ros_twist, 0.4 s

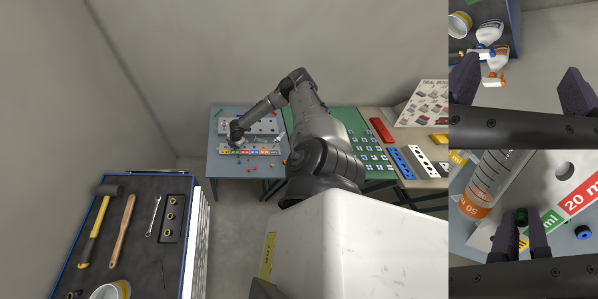R 278 -542 40, 0 0 -100, -93 37 0, 15. L 338 487 578, 0 0 -100, 0 100 0, 94. Base. Head -71 60. Camera 182 -64 824, 16 -48 -86, -95 -32 0

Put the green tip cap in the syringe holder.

right_twist: {linear: {x: 0.000, y: 0.000, z: -0.015}, angular: {x: 0.00, y: 0.00, z: 0.00}}
right_gripper: {position: 0.009}
left_twist: {linear: {x: 0.000, y: 0.000, z: 0.000}, angular: {x: 0.00, y: 0.00, z: 0.00}}
left_gripper: {position: 0.094}
cmd_vel: {linear: {x: 0.000, y: 0.000}, angular: {z: 0.000}}
head: {pan: 0.00, tilt: 0.00}
